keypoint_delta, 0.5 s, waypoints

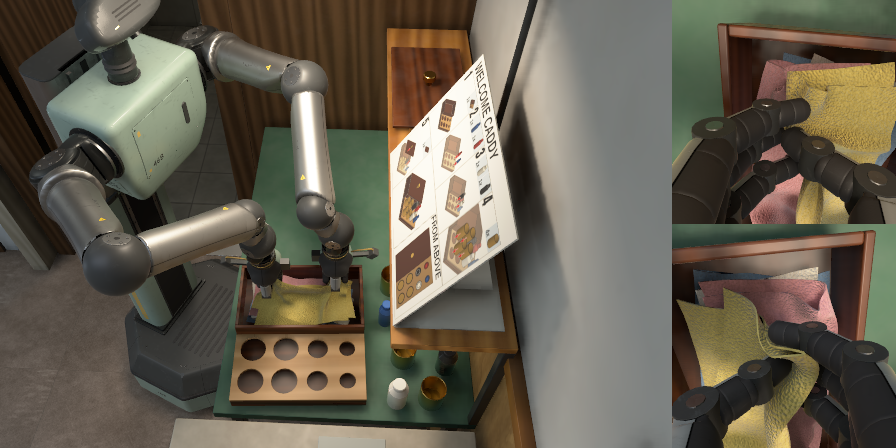R -162 1175 748, 0 99 17, 1 -17 99, 0, tips 0 -4 141, 23 -1 143, 0 12 148, -23 1 143. L -4 1168 763, -1 99 16, 0 16 -99, 0, tips 0 7 142, 23 7 142, 0 -7 149, -23 7 143. Base. Camera 2065, 0 78 62, 100 0 0

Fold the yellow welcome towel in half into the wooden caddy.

R502509501500500506500496514t500509495i500500499m500487495r500500500 L501513500498499512498497512t500488494i500500500m500517492r500502499 B501500500
